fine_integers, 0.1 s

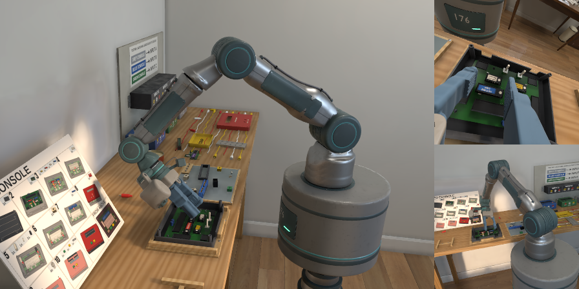R 490 98 43, -65 32 -69, 36 93 9, 55. Base. Camera 675 1180 660, -21 -91 -35, -98 21 4
49009,9784,4268,-3817,-23186,-2873,5507,0,0,0

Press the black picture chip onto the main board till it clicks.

48749,7976,4268,-4106,-23053,-2172,3208,-7,-10,0
